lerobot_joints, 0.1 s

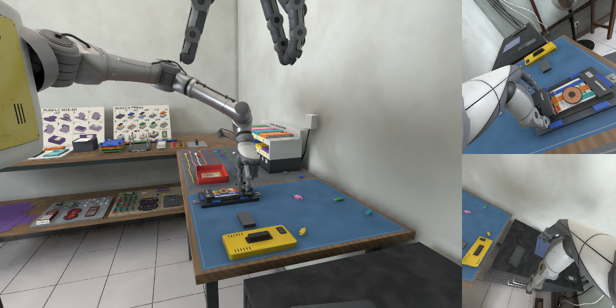R joints 94 53 -54 116 -105 101 -100, 514 -68 409, 0 0 -100, 100 0 0, 104, tips 9 -10 133, 25 112 135, 7 113 135, -11 113 131. L joints 57 77 -78 91 131 -50 -69, 563 400 48, -10 -5 -99, -28 96 -2, 43, tips 12 -9 134, 17 -90 136, 7 -48 68, -11 -46 60. Torso joints 748. Base. Camera 492 -381 364, 3 97 -25, 100 -4 -2
{"right_j1.pos": 94.0, "right_j2.pos": 52.5, "right_j3.pos": -53.9, "right_j4.pos": 116.3, "right_j5.pos": -104.9, "right_j6.pos": 101.1, "right_j7.pos": -100.1, "right_grip.pos": 100, "right_thumb_x.pos": 8.8, "right_thumb_y.pos": -10.0, "right_thumb_z.pos": 133.1, "right_index_x.pos": 24.9, "right_index_y.pos": 112.2, "right_index_z.pos": 134.9, "right_middle_x.pos": 6.5, "right_middle_y.pos": 112.7, "right_middle_z.pos": 135.3, "right_ring_x.pos": -11.4, "right_ring_y.pos": 113.1, "right_ring_z.pos": 131.3, "left_j1.pos": 56.9, "left_j2.pos": 76.6, "left_j3.pos": -77.8, "left_j4.pos": 90.8, "left_j5.pos": 131.0, "left_j6.pos": -49.6, "left_j7.pos": -69.2, "left_grip.pos": 42, "left_thumb_x.pos": 11.8, "left_thumb_y.pos": -9.4, "left_thumb_z.pos": 134.1, "left_index_x.pos": 17.0, "left_index_y.pos": -89.7, "left_index_z.pos": 135.7, "left_middle_x.pos": 6.8, "left_middle_y.pos": -48.4, "left_middle_z.pos": 67.6, "left_ring_x.pos": -10.8, "left_ring_y.pos": -46.2, "left_ring_z.pos": 60.0, "t1.pos": 747.7, "forward.pos": 0.0, "left.pos": 0.0, "turn_left.pos": 0.0}

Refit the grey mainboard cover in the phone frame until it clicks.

{"right_j1.pos": 94.0, "right_j2.pos": 52.5, "right_j3.pos": -53.9, "right_j4.pos": 116.3, "right_j5.pos": -104.9, "right_j6.pos": 101.2, "right_j7.pos": -100.1, "right_grip.pos": 100, "right_thumb_x.pos": 8.8, "right_thumb_y.pos": -9.9, "right_thumb_z.pos": 133.1, "right_index_x.pos": 24.9, "right_index_y.pos": 112.2, "right_index_z.pos": 134.9, "right_middle_x.pos": 6.5, "right_middle_y.pos": 112.7, "right_middle_z.pos": 135.4, "right_ring_x.pos": -11.4, "right_ring_y.pos": 113.0, "right_ring_z.pos": 131.4, "left_j1.pos": 55.8, "left_j2.pos": 75.8, "left_j3.pos": -77.5, "left_j4.pos": 90.0, "left_j5.pos": 131.0, "left_j6.pos": -49.5, "left_j7.pos": -69.8, "left_grip.pos": 27, "left_thumb_x.pos": 13.8, "left_thumb_y.pos": -31.4, "left_thumb_z.pos": 132.1, "left_index_x.pos": 18.1, "left_index_y.pos": -70.9, "left_index_z.pos": 133.6, "left_middle_x.pos": 6.8, "left_middle_y.pos": -48.2, "left_middle_z.pos": 68.3, "left_ring_x.pos": -10.7, "left_ring_y.pos": -46.2, "left_ring_z.pos": 60.0, "t1.pos": 747.3, "forward.pos": 0.0, "left.pos": 0.0, "turn_left.pos": 0.0}
